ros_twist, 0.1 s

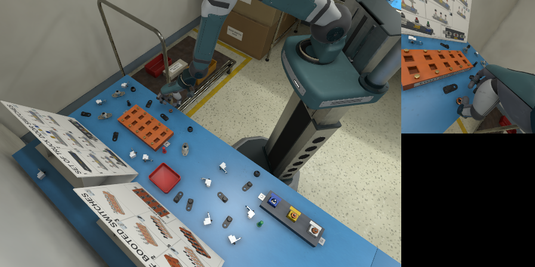R 598 -63 46, 9 14 -99, 93 -36 4, 13, tips 17 27 106, 17 67 108, 7 43 74. Base. Camera 579 613 870, -10 -52 -85, -99 15 2

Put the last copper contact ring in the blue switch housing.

twist: {linear: {x: 0.000, y: -0.006, z: -0.040}, angular: {x: 0.00, y: 0.00, z: 0.00}}
gripper: {position: 0.013}
thumb: {thumb_x: 0.000, thumb_y: 0.000, thumb_z: 0.000}
index: {index_x: 0.000, index_y: 0.000, index_z: 0.000}
middle: {middle_x: 0.000, middle_y: 0.000, middle_z: 0.000}
cmd_vel: {linear: {x: 0.000, y: 0.000}, angular: {z: 0.00}}
